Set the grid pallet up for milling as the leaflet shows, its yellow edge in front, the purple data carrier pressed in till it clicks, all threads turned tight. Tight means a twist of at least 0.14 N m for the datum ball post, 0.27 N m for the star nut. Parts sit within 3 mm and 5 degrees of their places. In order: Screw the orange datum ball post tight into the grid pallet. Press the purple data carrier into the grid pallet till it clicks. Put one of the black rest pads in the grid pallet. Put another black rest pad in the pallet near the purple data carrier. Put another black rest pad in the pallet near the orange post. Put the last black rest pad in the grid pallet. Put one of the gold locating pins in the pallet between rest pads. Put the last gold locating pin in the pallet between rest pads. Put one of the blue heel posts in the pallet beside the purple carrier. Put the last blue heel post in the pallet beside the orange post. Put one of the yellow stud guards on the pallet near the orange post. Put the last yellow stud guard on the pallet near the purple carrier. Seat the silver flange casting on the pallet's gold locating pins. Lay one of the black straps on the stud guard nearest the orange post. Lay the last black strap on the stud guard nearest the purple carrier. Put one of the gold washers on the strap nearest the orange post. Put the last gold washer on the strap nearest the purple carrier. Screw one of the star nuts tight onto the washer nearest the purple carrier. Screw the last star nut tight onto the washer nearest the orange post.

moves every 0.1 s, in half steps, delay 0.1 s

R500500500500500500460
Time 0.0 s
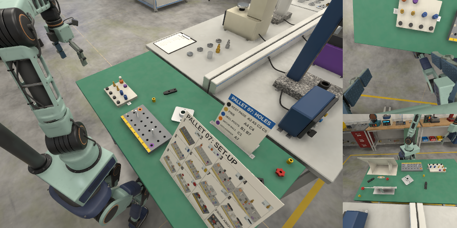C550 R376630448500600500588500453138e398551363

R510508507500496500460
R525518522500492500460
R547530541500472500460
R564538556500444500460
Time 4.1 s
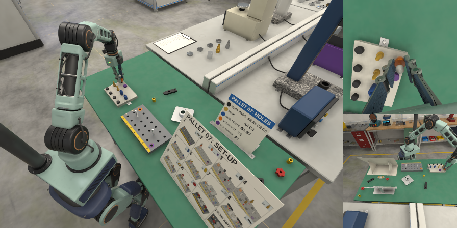C550 R415683481500600500536500593025e417575402

R534442444500466500500
R542456428498450501500
R547470418498440501500
R551480417498436501500
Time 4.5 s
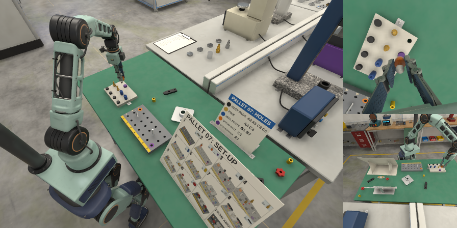C550 R424673466500600501502499600025e422564387

R550486415498436499500
R552492412498436499500
R552498412500436500500
R552504414498438501500
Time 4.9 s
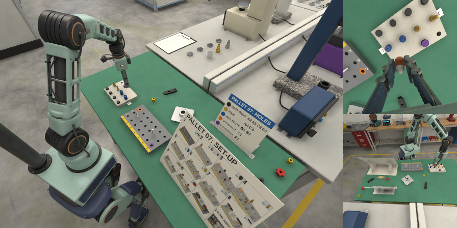C550 R436671448500600501455499589025e425557372

R550508415498438499500
R550514413499434498500
R546518420500442500500
R538524437498456501500
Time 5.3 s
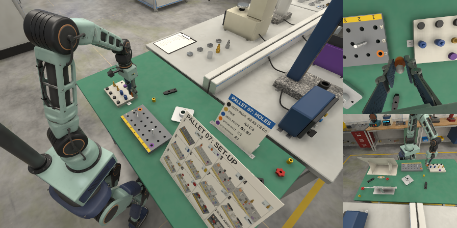C550 R446674429500600501420499560025e426553360

R531528449498464499500
R524530460498472499500e521502486
R516532470500484500500e531506491
R510532485500494500500e527508499
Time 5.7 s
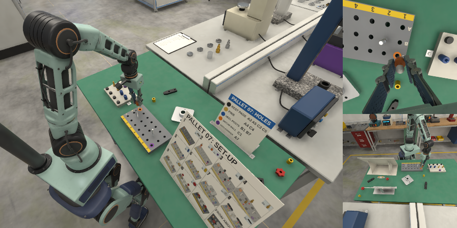C550 R452681421500600500409500542025e430553358

R504524493e521508502
R501512498
hold
hold
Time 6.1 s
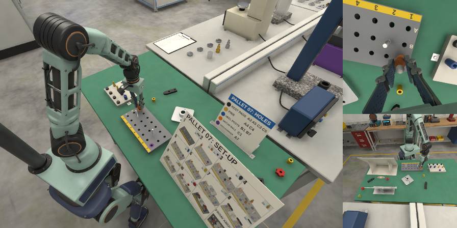C550 R453684420500600500409500542025e433555358

hold
R499502502
R499506502
R497508505
R499510502e515506502
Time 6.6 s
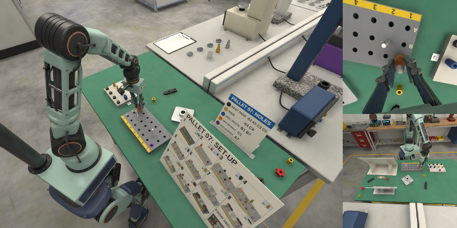C550 R452685420500600500409500542025e434555359

R500512500e518508499
R500510500e515506500
hold
hold
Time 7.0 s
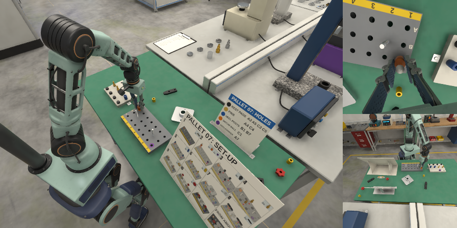C550 R452687420500600500409500542025e437556359

hold
R500502500500546500500
R500504500500592500500
R500504500500608500500
R500504500500610500500
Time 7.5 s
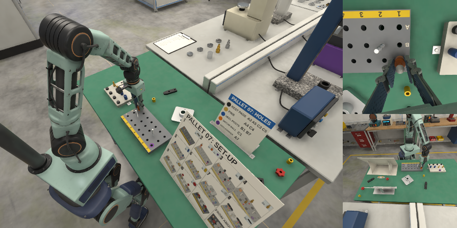C550 R452687420500600500436500577025e433555361

R500504500500610500500
R500504500500612500500
R500504500500614500500
R500504500500612500500
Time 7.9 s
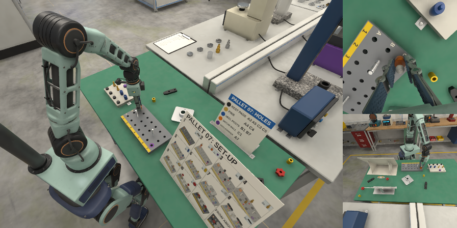C550 R452687420500600500513500599025e429555363

R500504500500612500500
R500504500500612500500
R500504500501610502500
R500504500501612502500
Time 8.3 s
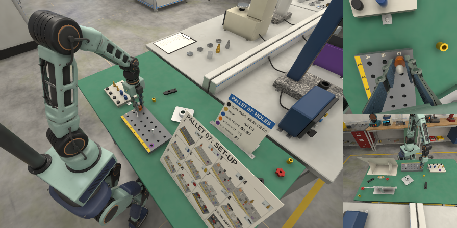C550 R452687420500600500582500557025e426554365

R500504500500612500500
R500504500500614500500
R499504498500612500500
R499504498500610500500
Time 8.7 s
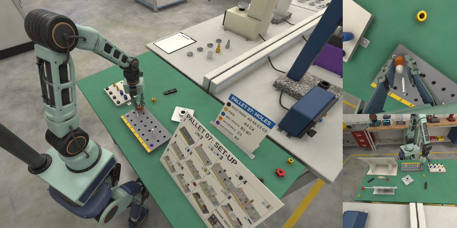C550 R452687420500600500597500477025e422554367

R499504498501612502500
R498504501501612502500
R498502501500610500500
R498502501501610502500
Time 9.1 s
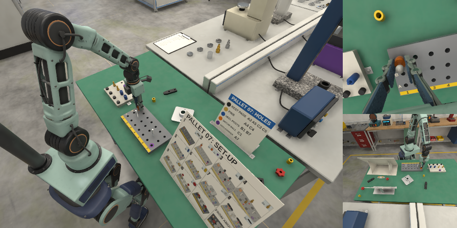C550 R453687420500600500548500412025e419554368

R498502501501610502500
R498502501500612500500
R498502501500614500500
R498504501500612500500
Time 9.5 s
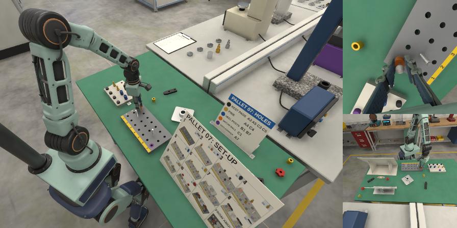C550 R453687420500600500467500405025e416555370

R498504501500612500500
R498504501501608502500
R498504501501612502500
R498504501500610500500
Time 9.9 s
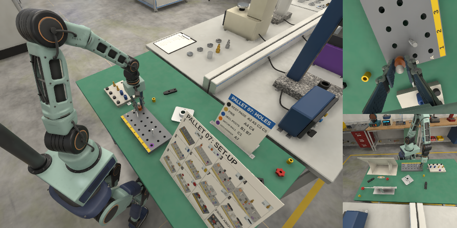C550 R452687420500600500408500462025e412555373

R498504501500610500500
R498504501500604500500
R498502501500564500500
hold
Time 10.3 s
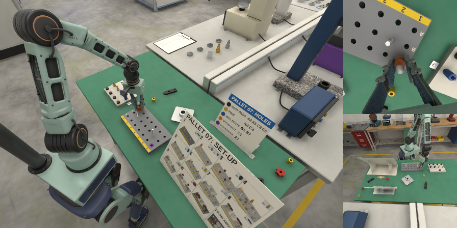C550 R452687420500600500407500537025e409556375

R500502500500504500500
hold
hold
R500504500500498500510
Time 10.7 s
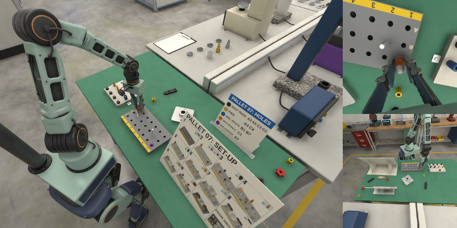C550 R452687420500600500409500541025e409556375

hold
R501502502
hold
R500498500500494500500
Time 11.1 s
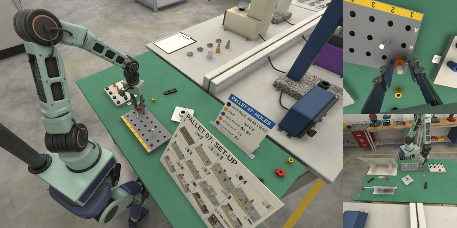C550 R452688420500600500408500540035e409556375

R500500500500456500500
R500500500500416500500
R500500500500400500500
R500500500500396500500
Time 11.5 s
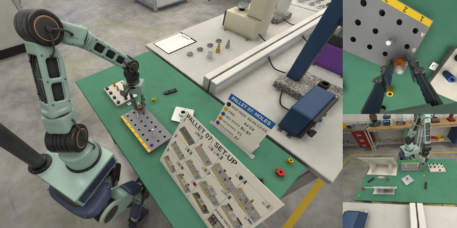C550 R452688420500600500400500499035e411555373

R500500500500396500500
R500500500500396500500
R500500500500396500500
R500500500500398500500
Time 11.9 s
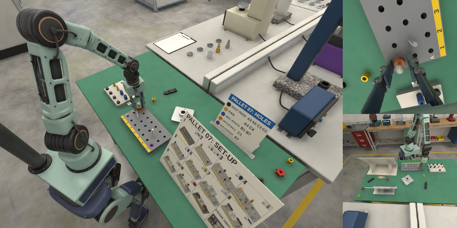C550 R452688420500600500430500429035e415555371

R500500500500394500500
R500500500500396500500
R500500500500394500500
R500500500500396500500
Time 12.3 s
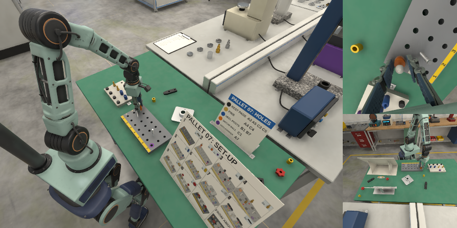C550 R452688420500600500501500400035e418554369

R500500500500396500500
R500500500500394500500
R500500500500396500500
R500500500500396500500
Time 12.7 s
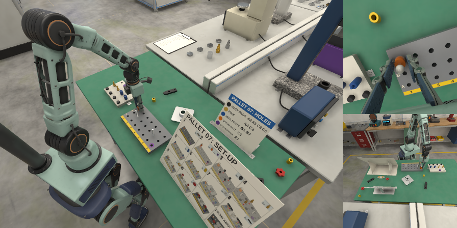C550 R452688420500600500572500431035e421554368

R500500500500396500500
R500500500500396500500
R500500500500396500500
R500500500500396500500
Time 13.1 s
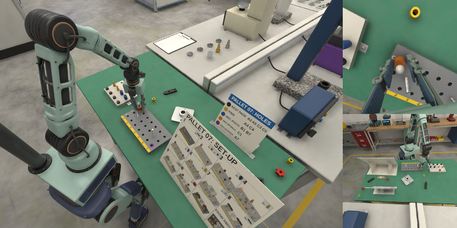C550 R452688420500600500600500501035e424554366

R500500500499396498500
R500500500499396498500
R500500500500396500500
R500500500500394500500
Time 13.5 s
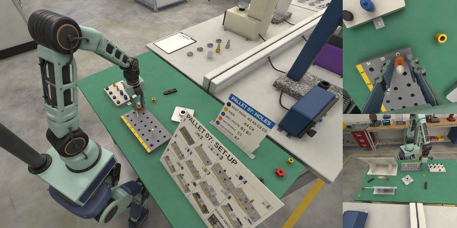C550 R452688420500600500570500572035e427555364

R500500500500394500500
R499500498500394500500
R502500499500396500500
R500500500500396500500
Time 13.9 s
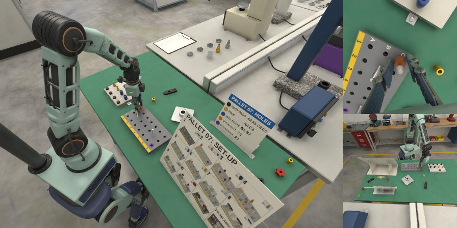C550 R452688420500600500497500600035e431555362

R500500500500398500500
R499500498500396500500
R500500500500396500500
R500500500500402500500e529508485
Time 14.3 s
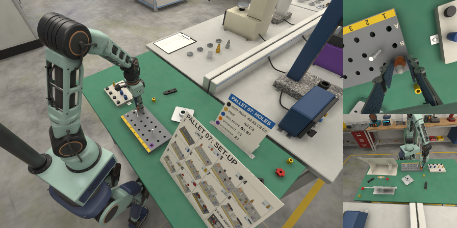C550 R452688420500600500427500569035e435556360

R500500500500440500500
hold
hold
R500500500500500500500
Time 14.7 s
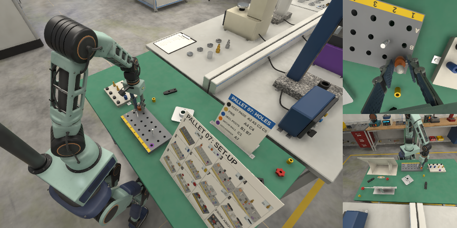C550 R452688420500600500407500538035e438557359

hold
hold
R500500500500502500465
hold
R500500500500500500500
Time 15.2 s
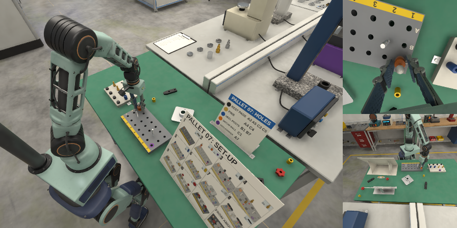C550 R452688420500600500408500538026e438557359

hold
hold
hold
R500500500500508500500
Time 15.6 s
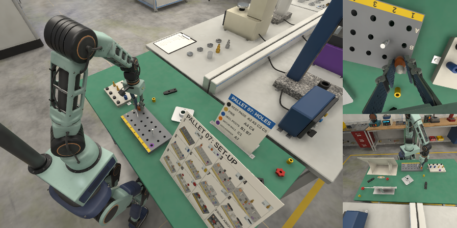C550 R452688420500600500407500538025e438557359

R500500500500546500500
R500500500500588500500
R500502500500606500500
R500500500500608500500
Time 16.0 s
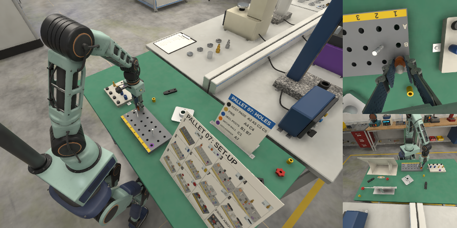C550 R452688420500600500441500581024e434556360

R500500500500610500500
R500500500500612500500
R500500500500612500500
R500500500500610500500
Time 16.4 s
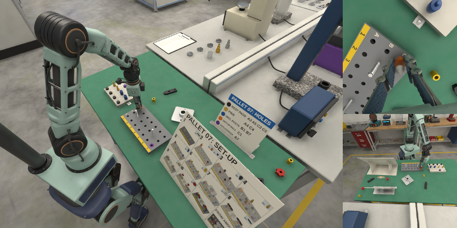C550 R452688420500600500520500598024e430555363

R500500500500612500500
R500500500500612500500
R500500500500610500500
R500500500500610500500
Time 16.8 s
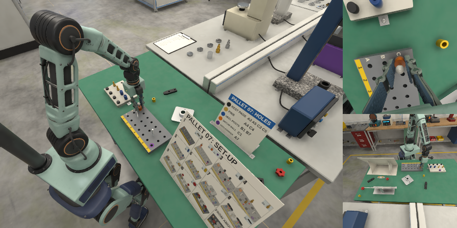C550 R452688420500600500586500551024e426555365

R500500500500612500500
R499500498502612499500
R499500498500612500500
R499500498500610500500
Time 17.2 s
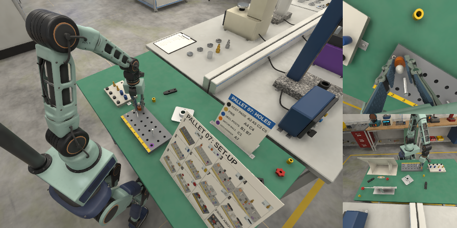C550 R452688420500600500595500469024e423554367

R499500498500610500500
R498500501500612500500
R498500501501612502500
R498500501501610502500
